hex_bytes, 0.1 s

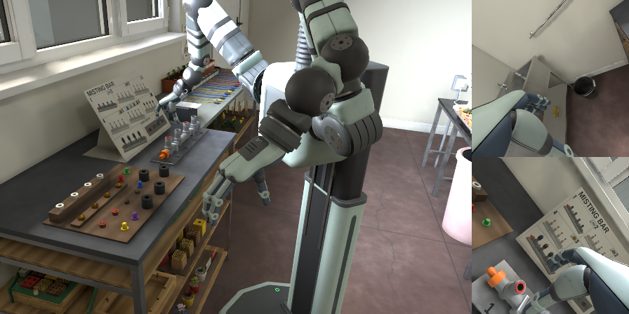R -235 501 1355, 1 100 0, -97 1 25, 68, tips 13 -2 104, 20 78 105, 5 77 105, -8 34 56. L 19 317 491, 0 100 0, 91 0 42, 81, tips 13 10 103, 18 -89 104, 3 -89 105, -11 -90 102. Base. Camera 662, 2 43 90, 100 -5 0

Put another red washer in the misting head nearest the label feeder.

8008008008008008005708008008008007D67FF8007D3800800800800800800800800800800000800800800800800800800800800800800800800800800
